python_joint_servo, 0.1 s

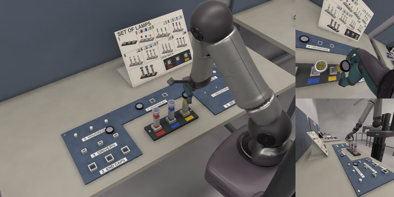R joints -22 36 -36 129 1 -12 35, 457 -107 120, 1 0 -100, 79 -61 1, 29, tips 15 16 107, 16 76 108, 6 45 63, -10 43 56, -22 41 51. Torso joints 806. Camera -89 574 962, 55 -46 -70, -67 -75 -3
arm.servo_j([-0.388, 0.634, -0.622, 2.256, 0.023, -0.212, 0.608])
arm.gripper.move(0.029)
arm.move_thumb(0.015, 0.016, 0.107)
arm.move_index(0.016, 0.076, 0.108)
arm.move_middle(0.006, 0.045, 0.063)
arm.move_ring(-0.010, 0.043, 0.056)
arm.move_little(-0.022, 0.041, 0.051)
torso.move(0.806)

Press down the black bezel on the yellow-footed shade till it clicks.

arm.gripper.move(0.030)
arm.move_thumb(0.016, 0.016, 0.107)
arm.move_index(0.016, 0.077, 0.108)
arm.move_middle(0.006, 0.044, 0.068)
arm.move_ring(-0.010, 0.041, 0.060)
arm.move_little(-0.022, 0.041, 0.054)
